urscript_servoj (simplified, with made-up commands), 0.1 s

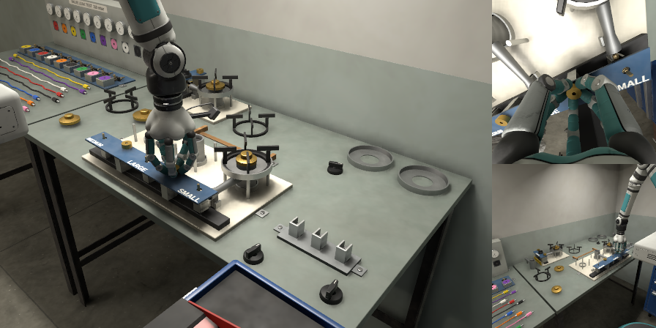R joints 21 35 127 1 18 150, 433 -141 85, 0 1 -100, -99 -15 0, 19, tips 0 -17 146, 17 -6 146, 10 14 146, -12 13 147, -17 -6 146. Torso joints 787. Base. Camera -88 -809 589, 65 56 -51, 66 -75 0
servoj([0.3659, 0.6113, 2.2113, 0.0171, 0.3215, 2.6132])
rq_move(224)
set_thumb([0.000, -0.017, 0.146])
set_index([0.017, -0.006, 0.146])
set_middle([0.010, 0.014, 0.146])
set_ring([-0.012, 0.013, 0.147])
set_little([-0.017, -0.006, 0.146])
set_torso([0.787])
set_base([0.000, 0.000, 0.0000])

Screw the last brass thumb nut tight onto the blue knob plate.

servoj([0.3643, 0.6063, 2.2168, 0.0030, 0.3135, 2.8986])
rq_move(245)
set_thumb([0.000, -0.018, 0.146])
set_index([0.017, -0.007, 0.146])
set_middle([0.010, 0.014, 0.145])
set_ring([-0.013, 0.013, 0.147])
set_little([-0.018, -0.006, 0.146])
set_base([0.000, 0.000, 0.0001])
